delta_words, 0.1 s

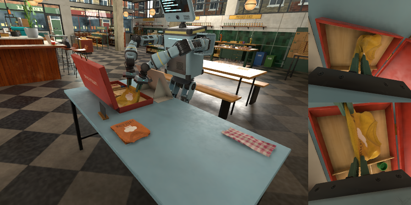R -204 461 1347, -4 95 -32, -74 -24 -63, 7. L -117 460 1247, -31 95 2, -75 -23 -62, 8. Base. Camera 588, 2 41 91, 100 -4 0

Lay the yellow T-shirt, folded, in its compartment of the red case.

R right 10 down 13 away 8 tipaway 1 tipright 2 L right 11 down 13 away 9 tipaway 2 tipright 2 close 1 B500500500
